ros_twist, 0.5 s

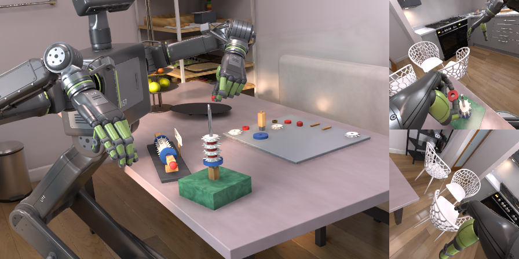R 299 -462 267, 0 0 -100, 94 -35 -1, 96, tips 15 -12 123, 21 106 124, 4 106 125, -13 107 122, -28 104 102. L 400 -76 278, -39 -18 -90, -43 90 0, 13, tips 18 -27 106, 18 -65 108, 6 -45 65, -10 -42 58, -22 -41 53. Base. Camera 816 -1284 604, -35 89 -30, 93 35 -8

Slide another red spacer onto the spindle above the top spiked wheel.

right_twist: {linear: {x: 0.000, y: 0.000, z: 0.000}, angular: {x: 0.00, y: 0.00, z: 0.00}}
right_gripper: {position: 0.096}
right_thumb: {thumb_x: 0.000, thumb_y: 0.000, thumb_z: 0.000}
right_index: {index_x: 0.000, index_y: 0.000, index_z: 0.000}
right_middle: {middle_x: 0.000, middle_y: 0.000, middle_z: 0.000}
right_ring: {ring_x: 0.000, ring_y: 0.000, ring_z: 0.000}
right_little: {little_x: 0.000, little_y: 0.000, little_z: 0.000}
left_twist: {linear: {x: -0.040, y: -0.017, z: -0.016}, angular: {x: 0.00, y: 0.00, z: 0.00}}
left_gripper: {position: 0.000}
left_thumb: {thumb_x: 0.000, thumb_y: 0.000, thumb_z: 0.000}
left_index: {index_x: 0.000, index_y: 0.000, index_z: 0.000}
left_middle: {middle_x: 0.000, middle_y: 0.000, middle_z: 0.000}
left_ring: {ring_x: 0.000, ring_y: 0.000, ring_z: 0.000}
left_little: {little_x: 0.000, little_y: 0.000, little_z: 0.000}
cmd_vel: {linear: {x: 0.000, y: 0.000}, angular: {z: 0.000}}
